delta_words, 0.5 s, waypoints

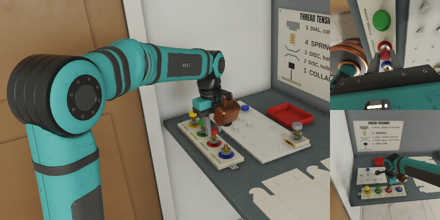R 86 533 920, 0 100 0, 89 0 46, 29. Camera 600, -6 43 90, 99 14 0

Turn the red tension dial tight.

R right 1 down 1 cw 48 close 6
